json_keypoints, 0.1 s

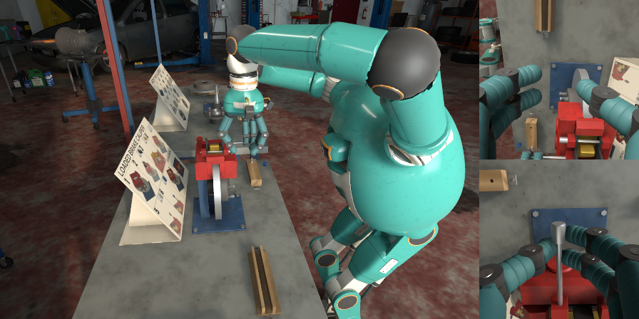R 421 -57 269, -5 0 -100, -4 100 0, 3, tips 0 -10 145, 12 12 146, -12 8 146. L 460 169 362, 1 0 -100, 100 1 1, 30, tips 0 24 145, 12 -23 147, -12 -23 147. Base. Camera 525 795 686, -8 -87 -49, -100 9 -1
{"right": {"points": [426.1, -56.8, 389.3, 421.0, -68.7, 269.5, 420.1, -46.0, 269.4], "thumb": [0.0, -9.9, 145.3], "index": [11.5, 11.9, 146.5], "middle": [-11.5, 8.0, 146.3]}, "left": {"points": [459.5, 169.4, 482.4, 485.1, 169.2, 362.6, 435.4, 169.0, 362.3], "thumb": [0.0, 23.9, 145.2], "index": [11.5, -22.8, 146.7], "middle": [-11.5, -22.9, 146.7]}, "base": [0.0, 0.0, 0.000]}

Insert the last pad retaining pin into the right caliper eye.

{"right": {"points": [431.0, -56.8, 389.3, 426.0, -67.3, 269.4, 425.2, -47.4, 269.4], "thumb": [0.0, -1.9, 141.4], "index": [11.5, 3.9, 143.4], "middle": [-11.5, 2.0, 143.2]}, "left": {"points": [459.5, 169.4, 482.5, 485.1, 169.2, 362.6, 435.3, 169.0, 362.3], "thumb": [0.0, 24.0, 145.1], "index": [11.5, -23.3, 146.6], "middle": [-11.5, -23.4, 146.7]}}
